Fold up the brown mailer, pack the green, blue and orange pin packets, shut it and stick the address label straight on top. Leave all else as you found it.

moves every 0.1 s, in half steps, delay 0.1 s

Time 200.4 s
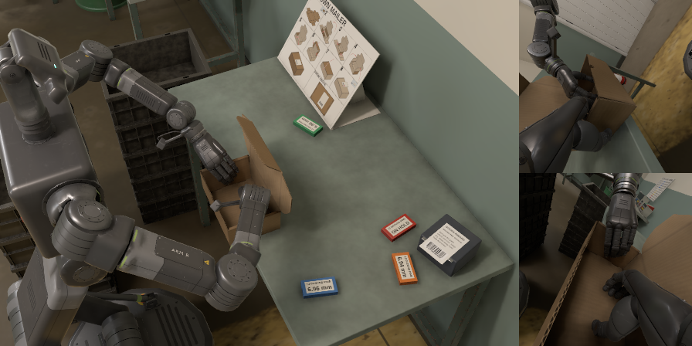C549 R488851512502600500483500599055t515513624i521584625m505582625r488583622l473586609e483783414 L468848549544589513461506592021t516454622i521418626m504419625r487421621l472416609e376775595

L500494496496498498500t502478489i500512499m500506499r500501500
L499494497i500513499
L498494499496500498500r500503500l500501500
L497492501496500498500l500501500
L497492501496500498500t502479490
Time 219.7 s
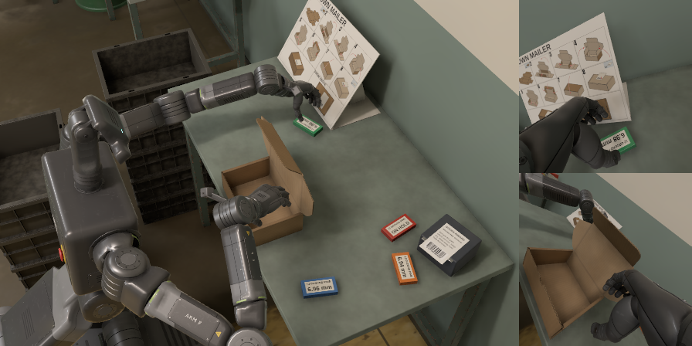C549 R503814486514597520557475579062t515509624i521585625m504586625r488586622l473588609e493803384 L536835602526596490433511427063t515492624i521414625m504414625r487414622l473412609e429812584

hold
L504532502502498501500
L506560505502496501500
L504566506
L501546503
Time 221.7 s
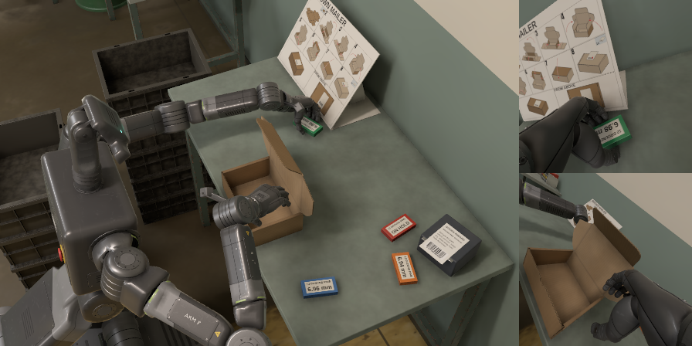C549 R503814486514597520557475579062t515509624i521585625m504586625r488586622l473588609e493803384 L536851603526596491435511425055t516489624i521419625m504418625r487418622l473417609e429819581

Lt499496500i500505500m500505500r500505500l500506500
Lt499496500i500505500m500505500r500505500l500506500
Lt499496500i500505500m500505500r500505500l500506500
Lt500496500i501500500m500501500r500505500l500505500
Lt500495500i500499500m500499500r500499500l500506500
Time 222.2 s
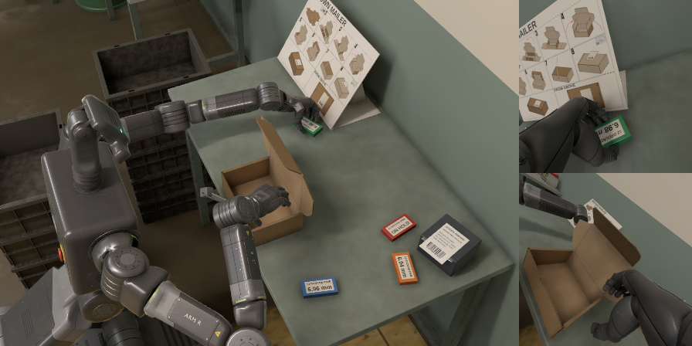C549 R503814486514597520557475579062t515509624i521585625m504586625r488586622l473588609e493803384 L536851604526596491435511425045t515485625i521425625m504425625r487425622l472425609e429819581

Lt500491499i500504499m500502499r500501500l500502500
Lt501482497i499510499m500505499r500503499
Lt502474494i499515497m500508498l500501500
Li500513498l500502500
Lt502473493i500515497m500508498
Ll500502500
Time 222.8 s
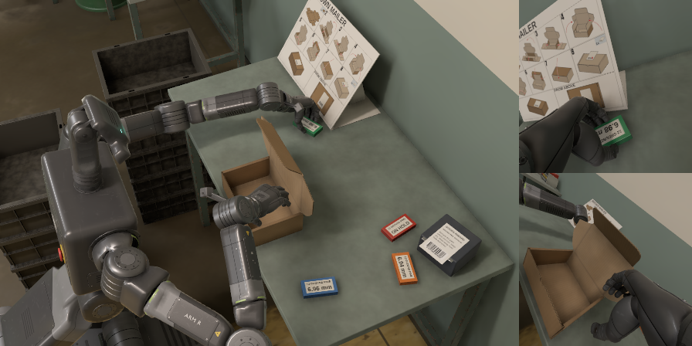C549 R503814486514597520557475579062t515509624i521585625m504586625r488586622l473588609e493803384 L536851603526596492434512425042t516482624i521426625m504425625r487425621l473428609e429819581

Ll500502500
hold
R500500491497498501500 L498492499
R508510451495484502500 L498464499
R518520405490468502500 L498430499
R522524376490460502500 L499392497t500474494m501509498l500502500
R522524371489458504500 L491376496e508444515
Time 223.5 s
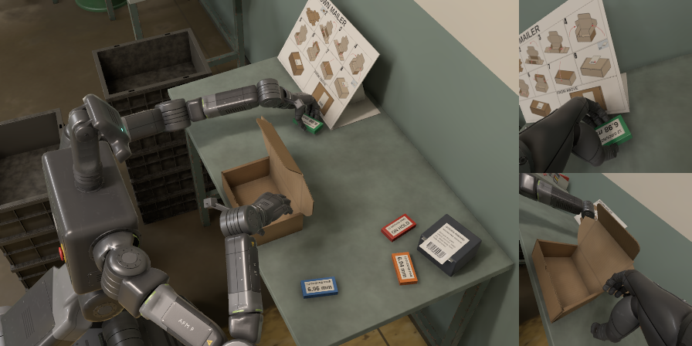C549 R504816477511598517548479585062t515509624i521585625m504586625r488586622l473588609e486801373 L537846604526596491435511425041t516482624i521426625m504425625r487425621l473430609e430817582

R524524377488458503500 L452394489500504500500
R533526390488456503500 L408424484500508500500
R565530435488456503500 L381442480500510500500
R600534485488458503500 L378442478498510499500
R624540513485456504500e609560603 L379442475497510501500e414496548
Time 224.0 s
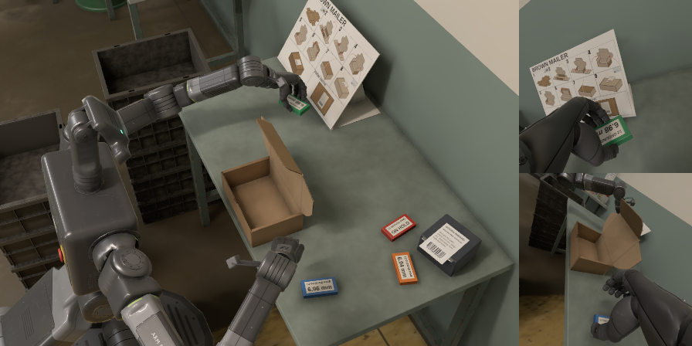C549 R514823449504599511514489598062t515508624i521585625m504585625r488586622l473588609e469795357 L522822600527596491432513428041t516482625i521426625m504426626r487425621l473431609e420812591

R619538520486458502500 L379442475499512502500
R573522514489472499500 L378440474499512502500
R523508506 L376440473499510502500
L374438472499510502500
L376438473499510502500
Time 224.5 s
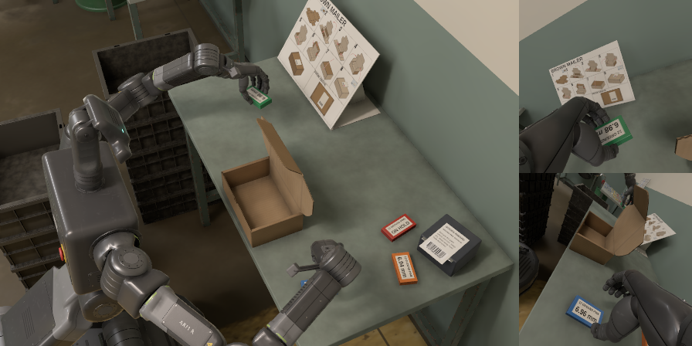C549 R536831451500600502487498599062t515508624i521585625m504585625r488586622l473588609e487804376 L489807593526596489425513435041t516482625i521426625m504426626r487425621l473431609e394809603

R499498502500500500500 L379440475497512501500
L381442476497512501500e415464518
L379442475499510502500
L386444471499510502500
L432470455499510502500
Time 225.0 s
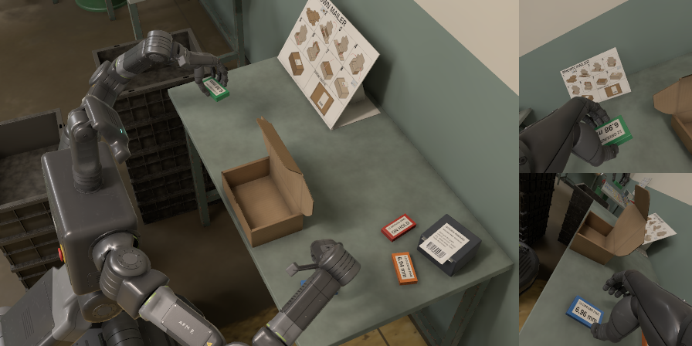C549 R536831451499600502487498599062t515508624i521585625m504585625r488586622l473588609e488804377 L461794587525596487420513441041t516482625i521426625m504426626r487425621l473431609e377803607

L489502438499510502500
L542532420497512501500r501503500l499500500
L570548411497510501500
L579554406499510502500
R496498498 L578552408500510500500
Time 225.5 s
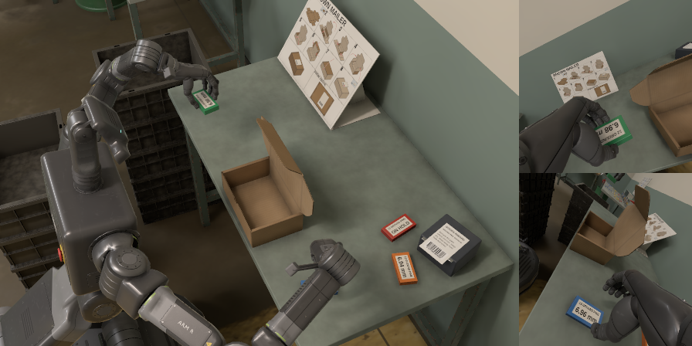C549 R536831451500600502487498599062t515508624i521585625m504585625r488586622l473588609e488804377 L460796571523596484415511448041t516482625i521426625m504426626r487425622l472431609e383804606

L576552407501510498500
L573552408501510498500
L576554407500510500500
L577554410498510499500
L577556410498510499500
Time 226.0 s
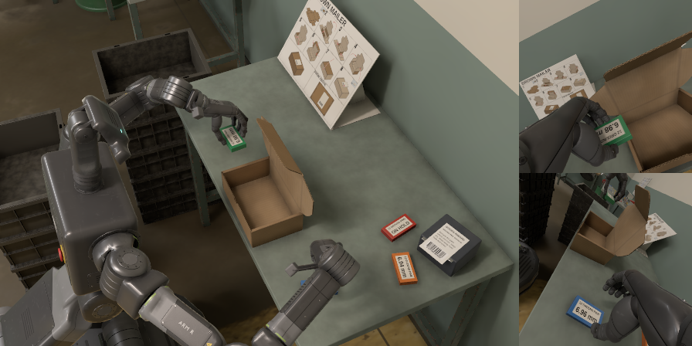C549 R536831451500600502487498599062t515508624i521585625m504585625r488586622l473588609e488804376 L480811548521596483411511456041t516482625i521426625m504426626r488425622l472431609e410812597

L572550416499508497500
L545532446501506498500
L516516481
L499536502
L496572505e467538505
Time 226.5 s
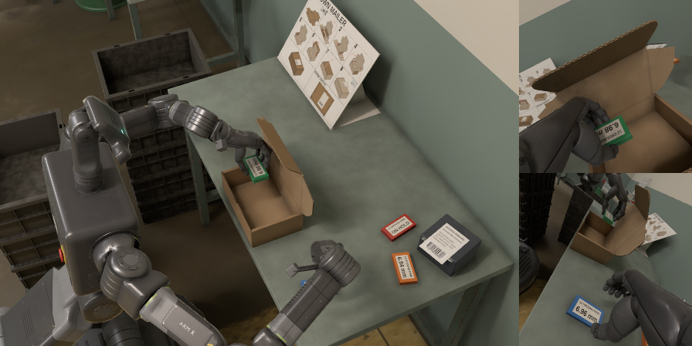C549 R536831451500600502487498599062t515508624i521585625m504585625r488586622l473588609e488804376 L495822531520596481408511461041t516482625i521426625m504426626r488425622l472431609e423818587

L497594503e459548503
L497594501e460546501
L497580501e466540497
L497564501e472530498
L497544501t500473493r500504499l501500500e481520498
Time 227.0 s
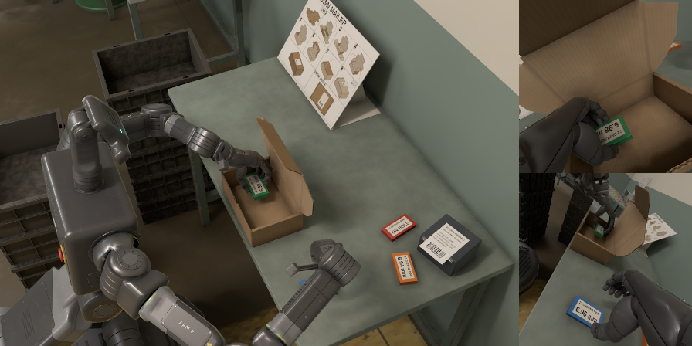C549 R536831451500600502487498599062t515508624i521585625m504585625r488586622l473588609e488804376 L495843531520596481408511461041t516482625i521426625m504426626r488425622l472431609e414829587

L497532501e487514499
L497514501
hold
hold
hold
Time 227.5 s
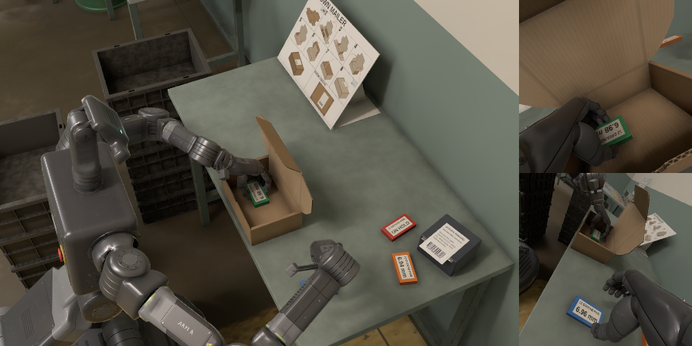C549 R536831451500600502487498599062t515508624i521585625m504585625r488586622l473588609e488804376 L495850531521596482409512461041t515482624i521426625m504426626r487425622l473431609e411832587

hold
hold
R497494503
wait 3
R497516501 L496502505t500480496i499511498m500506498r500503500l499500500
R499534502 L494502508t500493499i500504499m500502499r500501500
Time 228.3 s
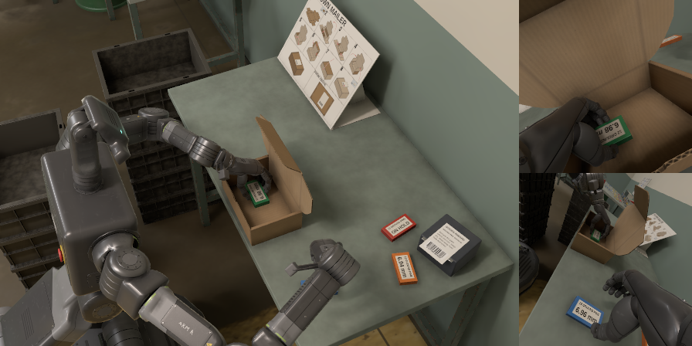C549 R535831451500600502487498599062t515508624i521585625m504585625r488586622l473588609e488804377 L495850531521596482409512461041t515482624i521426625m504426626r487425622l473431609e411832587

R498530499 L495502511497498501500t500501500i500499500m500499500r500499500l500499500
L495496511t500501500i500499500m500499500r500499500l500498500
L494462508t500501500i500498500m500498500r500498500l500497500
L495424506t500502500i500498500m500498500r500497500l500496500
R497496501 L497400501t500505500i500494500m500494500r500494500l500492500
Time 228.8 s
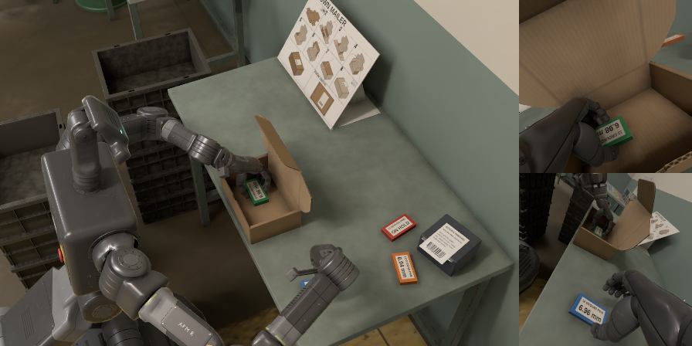C549 R536836451500600502487498599062t515508624i521585625m504585625r488586622l473588609e487806376 L494848533520596481409511461045t516485625i521425625m504424626r487424622l474429609e411831588

L498398499500500500500t500508500i500492500m500492500r500492500l500488501e543448502
L498396499t500505500e543442502
L497404501
L497438501l499496499
L497474501
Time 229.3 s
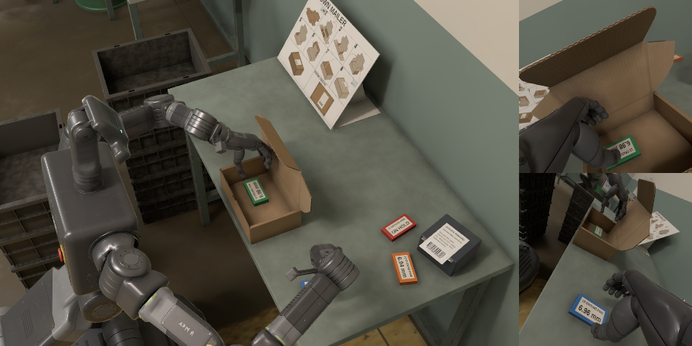C549 R536836451500600502487498599062t515508624i521585625m504585625r488586622l473588609e487806376 L494821533521596481409512460060t516491625i521416625m504416625r487415622l474416610e422817588

hold
hold
R499530502500502500500
R501560503500504500500 Lt499499500
R499564502
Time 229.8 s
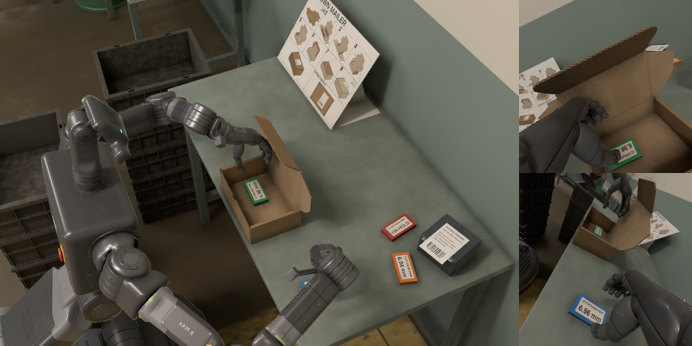C549 R536838451500600502488498599062t515508624i521585625m504585625r488586622l473588609e487806376 L494820533520596481409511460061t516491625i521416625m504416625r487415622l473413609e422817588

R499546502
R497536501
R497532501
R497520501
hold
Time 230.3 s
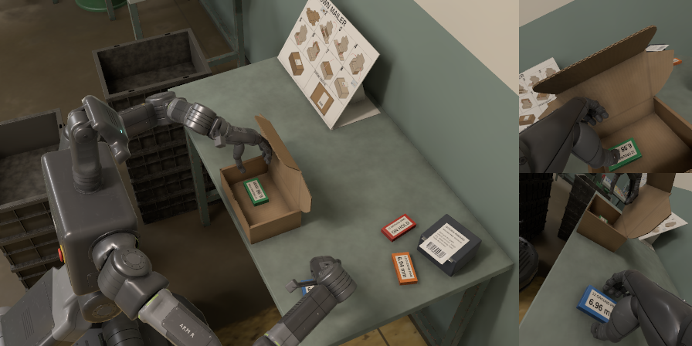C549 R536851451499600502489498599062t515508624i521585625m504585625r488586622l473588609e485811375 L494820533520596481409511460060t515491625i521416625m504416625r487415622l473413609e422817588

hold
Rt500504500i500496500m500497500r500498500l500498500
Rt500506500i500494500m500495500r500495500l500496500
Rm500495500l500496500
Ri500495500m500495500r500495500l500496500
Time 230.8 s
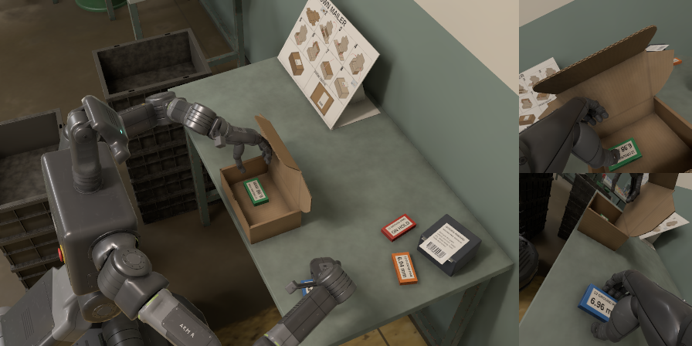C549 R536852451500600502489498599057t515510624i521581625m504582625r488583622l473585610e485811376 L494820533520596481409511460060t515491625i521416625m504416625r487415622l473413609e422817588

Rt500505500i500495500m500495500r500495500l500496500
Ri500495500m500495500r500495500
Rt500505500i500495500m500495500r500495500l500497500
Rt500505500i500501500m500500499r500494500l500497500
Rm500501500r500494500l500497500
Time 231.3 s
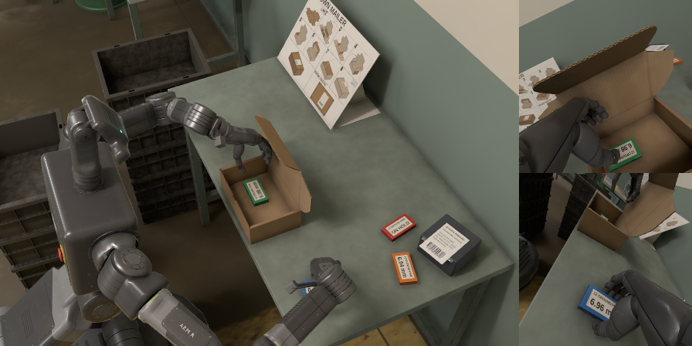C549 R536852451500600502489498599046t515514624i521575625m504575626r488576622l473580610e485811376 L494820533520596481409511460060t515491625i521416625m504416625r487415622l473413609e422817588

Rt500505500r500499499l500497500
Ri500497500m500499500r500498499l500495500
Rt501515498i499492499m500495499r500497499
Rt502524495i499487498m500493498
Rt502526494i499488497m500493498
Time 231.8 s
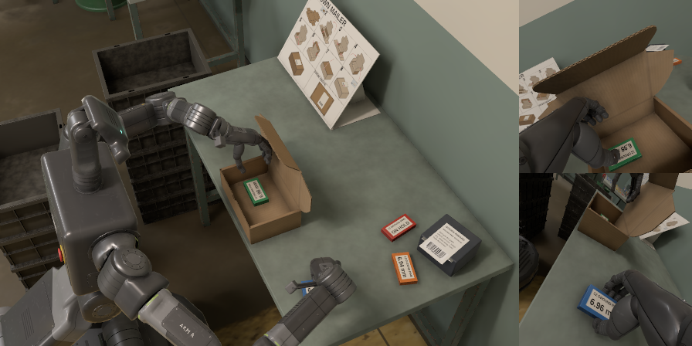C549 R536852451500600502489498599044t515516624i521574625m504575625r488575622l473574609e485811376 L494820533520596481409511460060t515491625i521416625m504416625r487415622l473413609e422817588

Rt502527494i500486498m500492499r500496499l500498500
hold
hold
Rm500493498
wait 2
R495466502 L457490535490500498500t500495500i500505500m500506500r500506500l500507500
R495430502e507474499 L417480570480500495500t500490500m500510500r500510500
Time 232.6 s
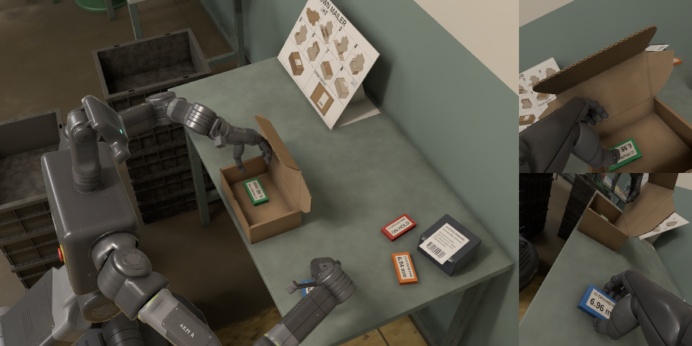C549 R536852451499600502489498599042t515517624i521574626m504574625r487574621l473572609e485811376 L493820533520596480409511461060t515491625i521416625m504416625r487415622l473413609e422817588

R496390505e511462501 L391474593476500495500i500505500m500505500r500505500l500506500
R488380508500504500500 L396470591476502495500t500496500i500505500m500505500r500505500l500505500
R459410532500524500500 L436446585476502495500t500497500i500505500m500503500
R427448558500546500500 L476418581474502494500i500502500m500502500
R406474575500558500500 L502398580474502494500t501490498i499504499m500503499
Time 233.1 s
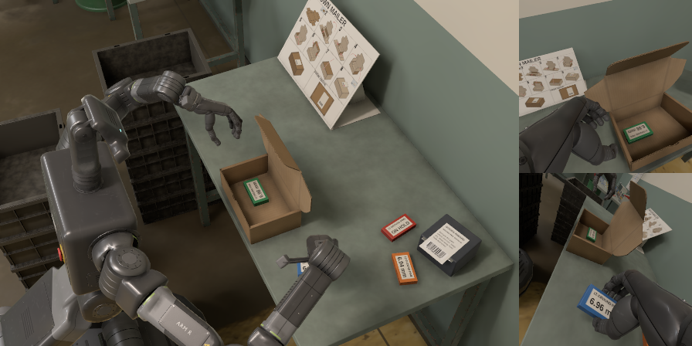C549 R530829456500600502500498600042t515517624i521574626m504574625r487574621l473571610e487804375 L473810554525589461409507459042t515481625i521424625m504425626r487425622l473423609e390817602

R401474580502560501500t500526494i500486497 L512398578476502495500t500499500i500501500m500501500
R408464585502560501500 L531420576476500495500t500501500i500501500
R416454591502560501500 L554450569474500495500m500499500
R432454594502560501500 L583490563474500494500
R445460600502560501500 L597516556478500494500
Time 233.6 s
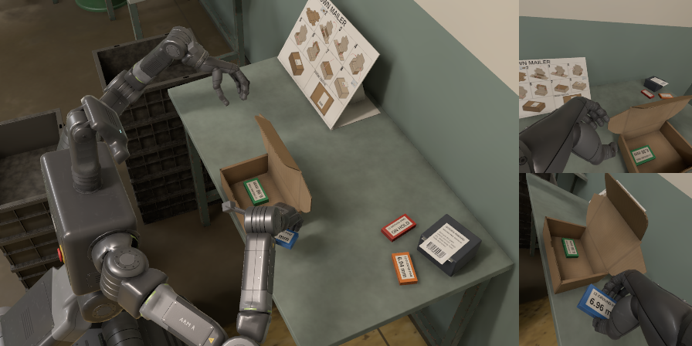C549 R508821477501600502550498587042t515517624i521574626m504574625r487574621l473571610e490802379 L482791572527577442409502459039t515480624i521426625m504426625r487425622l473423609e391811604

R469482609500560500500e566482656 L568520534486500496500
R486502619500562500500e551486669 L525508512
R497514620500560500500e531492671 L501500498
R499516612500554500500e512484654
R500512571500534500500e503484594
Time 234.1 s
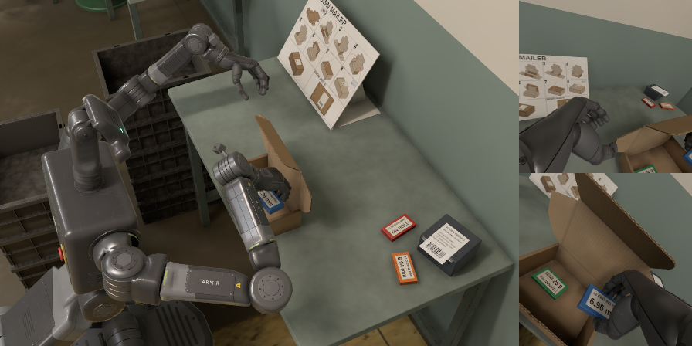C549 R503821506502600501586498550042t515517624i521574626m504574625r487574621l473571610e504799418 L493794578529571435408500460039t515480624i521426625m504426625r487425622l473423609e399813601

R502508525e500488533
R503538497502504501500t499526494e501508494
R503572493e499530484
R499594497e495548487
R498594499e492550488
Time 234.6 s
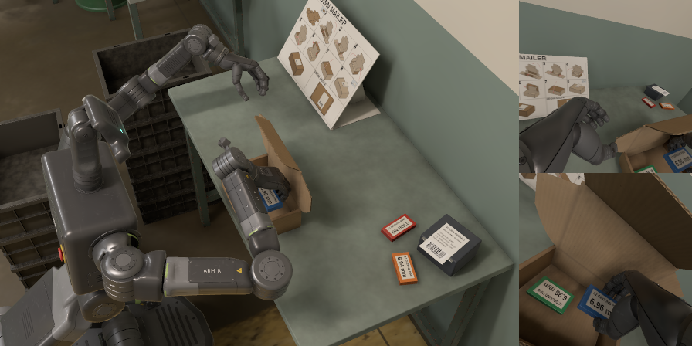C549 R503832512502600501592498540042t514517624i521574626m504574625r487574621l473571610e504799428 L493794578529571436409500460039t515480624i521426625m504426625r487425622l473423609e399814601

R496580498e492542490
R497564497
R500544496
R500532496
R501516498
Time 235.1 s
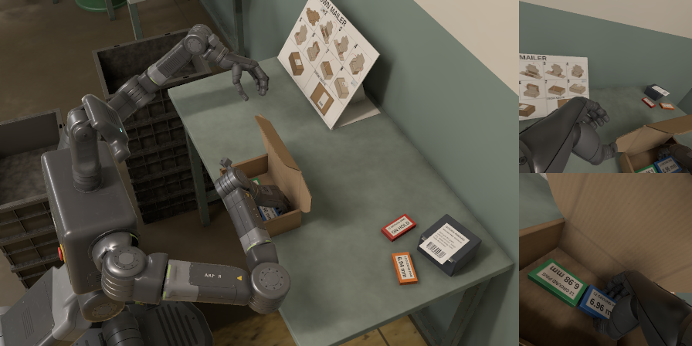C549 R503850512502600501591498540042t514517624i521574626m504574625r487574621l473571610e503809426 L493794578529571436409500460039t515480624i521426625m504426625r487425622l473423609e399813601

R498504499
hold
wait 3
L499496497
L500494496
hold
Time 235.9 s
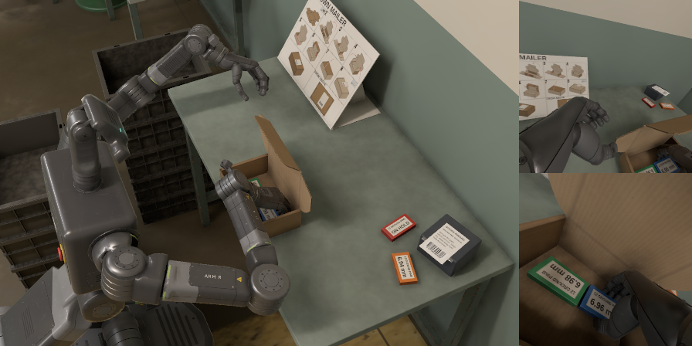C549 R503851512502600501591498540042t514517624i521574626m504574625r487575621l473571610e502810425 L493794578529571436409500460039t515480624i521426625m504426625r487425622l473423609e399814601

hold
hold
R499496497
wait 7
R499500497t501519497i499490498m501495499r500497500
Rt500505500i500497500m500498500r500499500
R502500496t500499500i500501500m500501500r500501500l500501500
R502494496t500499500i500502500m500501500r500502500l500502500
R500462496t500499500i500502500m500502500r500502500l500503500
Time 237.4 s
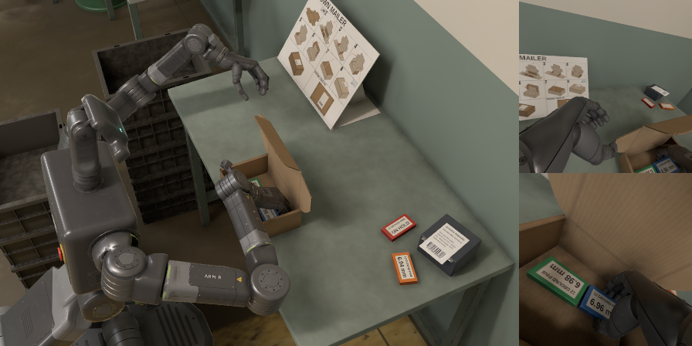C549 R503851512502600501591498540044t514516625i521574626m504575626r487575622l473572609e502810425 L493793578529571436409500460039t515480624i521426625m504426625r487425622l473423609e399813601

R499424497t500498500i500502500m500503500r500503500l500503500
R498400499t500495500i500506500m500506500r500506500l500508500
R498398499t500493500i500509500m500508500r500508500l500510500e508444515
R499398497t501495500l500509500e507440514
R501402489t501498500i500504500
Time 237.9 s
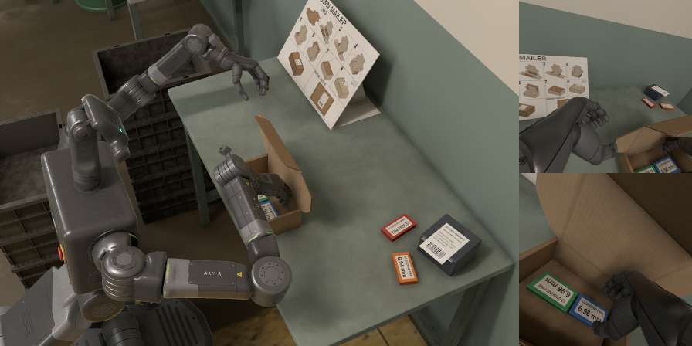C549 R504831512502600501591498540058t514510625i521582626m504582626r487583622l473582610e504799428 L493794578529571436409500460039t515480624i521426625m504426625r487425622l473423609e399813601

R504424449499502497500l500504500e504446462
R507450404499506497500e500450410
R508462378501508498500
R506464373501508498500
R507466375501506498500l499500499
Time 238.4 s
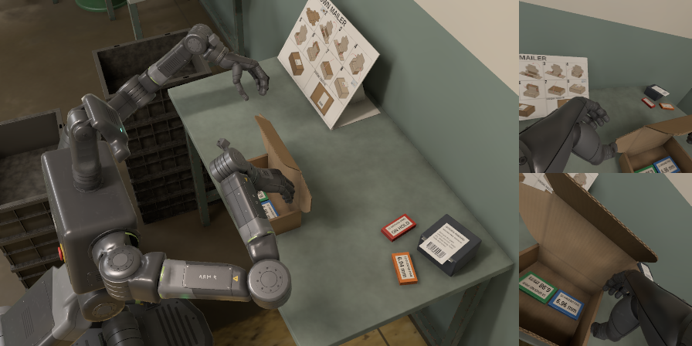C549 R505817497503600501593496537061t515509625i521585626m504584626r487585622l473587610e504789413 L493793578529571435409500460039t515480624i521426625m504426625r487425622l473423609e399813601

R507466375500506500500
R506466377500506500500
R507468380499506497500e440488382
R515472386499506497500
R528480401500508500500
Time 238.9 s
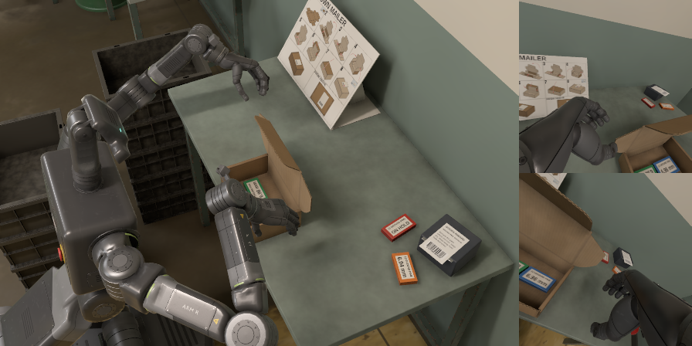C549 R507808466505600502594494532061t515509625i521585626m504584626r487585622l472587609e493788383 L493794578529571436409500460039t515480624i521426625m504426625r487425622l473423609e399813601

R562502447500508500500
R595524491499508497500
R615540518499506497500
R618542522501506498500
R617542519502506496500
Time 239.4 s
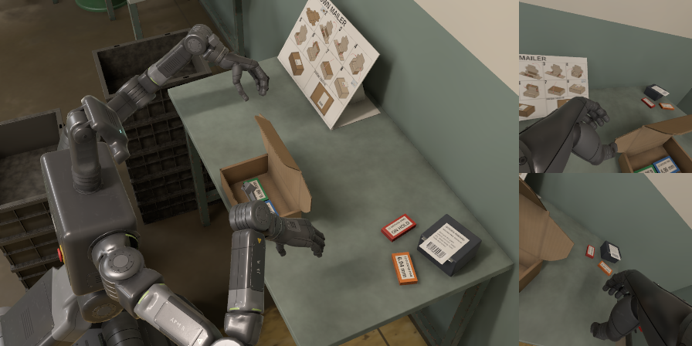C549 R525810455506600502596494526061t515509625i521585626m504584626r487585622l472587609e487791373 L494794578529571436409500459039t515480624i521426625m504426625r487425622l473423609e399813601

R613540517500508496500
R615540518500508496500
R616540521500508496500
R618542522502506496500
R616542521503506495500e531514565
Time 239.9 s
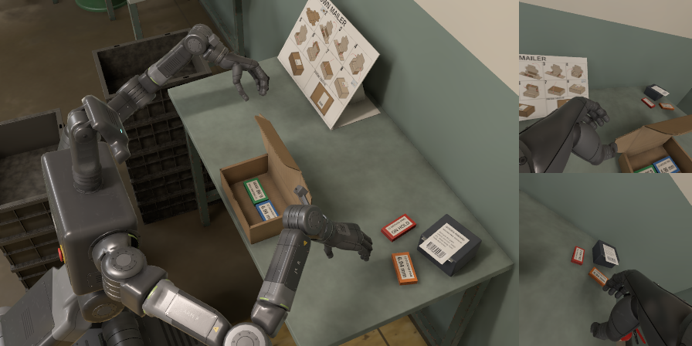C549 R555821459507600501598493520061t515509625i521585626m504584626r487585622l472587609e494796384 L494793577529571436409500460039t515480624i521426625m504426625r487425622l473423609e399813601

R616542521501508494500e529510571
R616540521501508494500
R615540523500506496500
R608538519500506496500
R568524514
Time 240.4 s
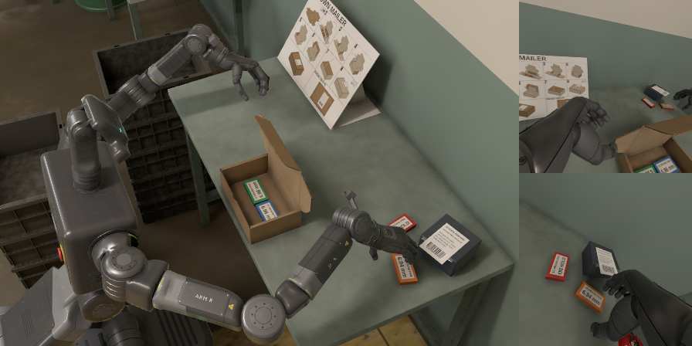C549 R585832464509600501598491515061t515509625i521585626m504584626r487585622l472587609e501799403 L493794577529571436409500459039t515480624i521426625m504426625r487425622l473423609e399813601

R525508507
hold
hold
hold
hold
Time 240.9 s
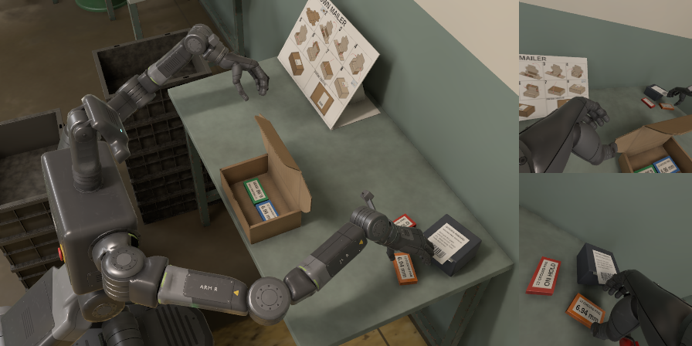C549 R594835465511599501599489513061t515509625i521585626m504584626r487585622l472587609e503800412 L493793577529571436409500460039t515480624i521426625m504426625r487425622l473423609e399813601

hold
R500498500
hold
hold
hold
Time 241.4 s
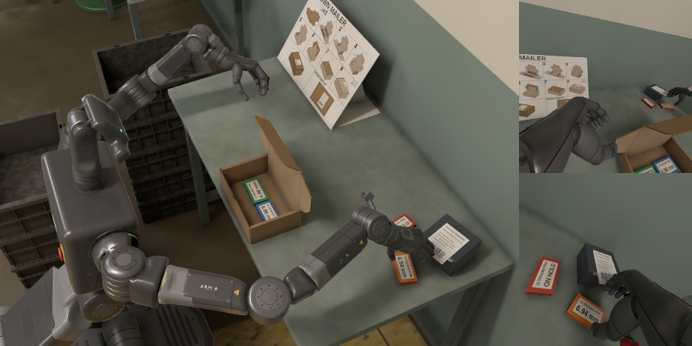C549 R594836466511599501598489513061t515509625i521585626m504584626r487585622l472587609e503800412 L494794578529571436409500460039t515480624i521426625m504426625r487425622l473423609e399813601

R495530506502506501500
R495560511502510501500
R494566508500508500500
R497548505
R497536501
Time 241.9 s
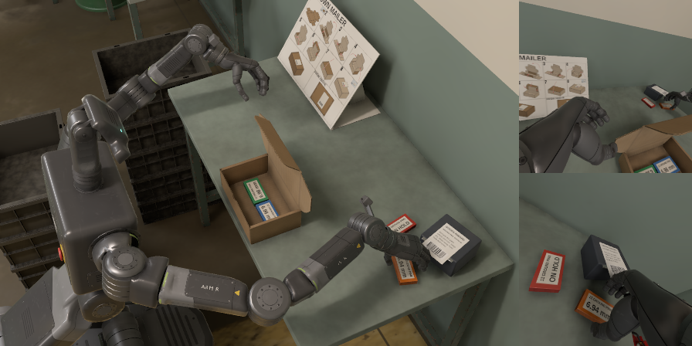C549 R594846467511599501599489508061t515509625i521584626m504584626r487585622l472587609e503804414 L494794578529571436409500460039t515480624i521426625m504426625r487425622l473423609e399813601

R497536501
R498524499
Re502496501
hold
Rt501500500
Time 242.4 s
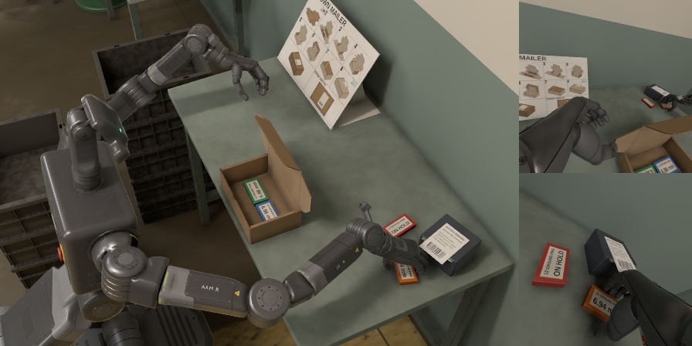C549 R593851468511599501599489508060t514509625i521585626m504584626r487585622l472587609e503806414 L493794578529571436409500460039t515480624i521426625m504426625r487425622l473423609e399813601

hold
R499504497t501504500i500496500m500495500r500495500l501493501
Rt501505500
Rm500495500r500495500l500493500
Ri500495500m500500499r501500500l500496500
R499504497t500505500i500495500m500501500r500501500l500496500
